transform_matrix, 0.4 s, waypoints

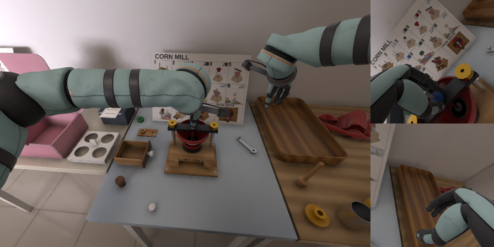R 600 -277 202, 0 0 -100, 54 -84 0, 34, tips 13 16 104, 20 63 105, 5 63 105. L 533 -20 174, 0 0 -100, -100 9 0, 13, tips 12 -24 104, 21 -49 106, 5 -51 105. Base. Camera 179 1 502, 73 1 -68, 1 -100 0
right matrix: 0.842 0.539 -0.001 0.600 0.539 -0.842 0.003 -0.277 0.001 -0.003 -1.000 0.202; gripper: 0.034; thumb: 0.013 0.016 0.104; index: 0.020 0.063 0.105; middle: 0.005 0.063 0.105
left matrix: -0.091 -0.996 0.000 0.533 -0.996 0.091 0.002 -0.020 -0.002 0.000 -1.000 0.174; gripper: 0.013; thumb: 0.012 -0.024 0.104; index: 0.021 -0.049 0.106; middle: 0.005 -0.051 0.105
base: 0.000 0.000 0.000

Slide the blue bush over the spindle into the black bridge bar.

right matrix: 0.842 0.539 -0.002 0.601 0.539 -0.842 0.004 -0.278 0.001 -0.004 -1.000 0.201; index: 0.019 0.062 0.105
left matrix: -0.092 -0.996 -0.001 0.530 -0.996 0.092 0.004 -0.021 -0.003 0.001 -1.000 0.173; gripper: 0.001; thumb: 0.016 -0.046 0.096; index: 0.018 -0.036 0.101; middle: 0.005 -0.042 0.101
